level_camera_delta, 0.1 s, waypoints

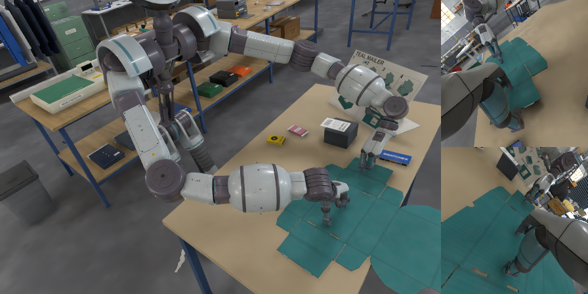R 272 850 661, 12 98 -12, 71 0 70, 58, tips 21 4 153, 22 110 155, 8 55 93. L 466 857 874, -3 100 -4, 70 5 71, 33, tips 24 -20 136, 24 -94 137, 9 -55 93. Base. Camera 1673, -10 60 80, 99 17 0

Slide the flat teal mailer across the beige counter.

R499514502500500500497t504505501i502504500m500500500 L496491491500500500490t500491497i501506498m500501497 B500499500
